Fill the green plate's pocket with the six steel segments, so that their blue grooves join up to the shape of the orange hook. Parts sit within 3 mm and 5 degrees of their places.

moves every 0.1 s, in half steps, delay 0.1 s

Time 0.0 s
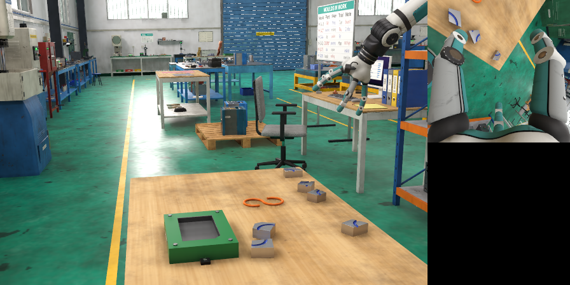C512 R607540640451581533512469594158t500410647i585472647m553573647r447573647l415472647e721434606

hold
Ri502499499l498499499
Ri510497495l490497495
Ri519494489l481494489
Ri518494489l482494489
Ri516495489l484495489
Ri512496490l488496490
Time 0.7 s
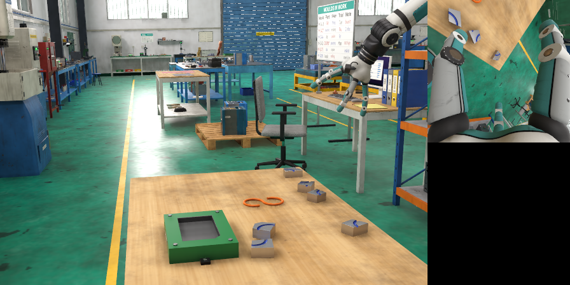C512 R607540640451581533512469594158t500410647i602467637m553573647r447573647l398467637e721434606

hold
Ri505499496l495499496
hold
R497504498500498497500t500504500i501500500m498497500r502497500l499500500
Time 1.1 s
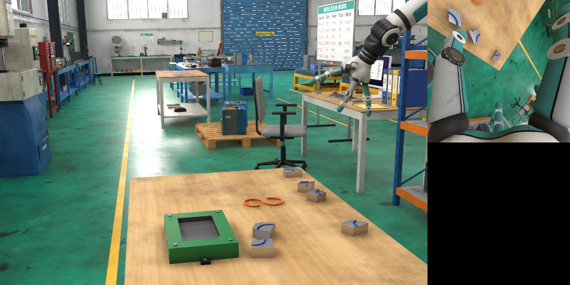C512 R607540640451581533512469594158t500410647i612464629m553573647r447573647l388464629e721434606

R493514493501492496500t500507500m496494500r504494500
R487528484501486491500t500510500m494492500r506492500
R481542474500480486500t500511500m494492500r506492500
R474556467501472481500t500509500m494491500r506491500
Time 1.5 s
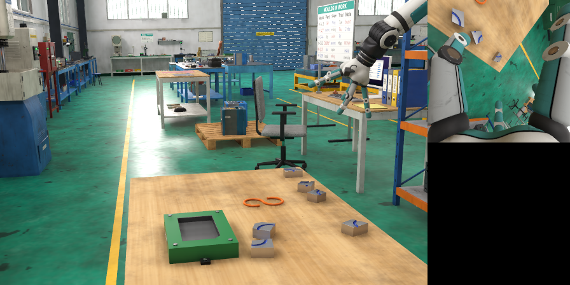C512 R604544637453583530503468595147t500419647i613464629m548566647r452566647l387464629e715434607

R472566460501466481500t500507500m494491500r507491500
R472574456501464481500t500505500m494491500r506491500
R474576454501462481500t500505500m493491500r507491500
R476578454500462483500t500506500m493491500r507491500
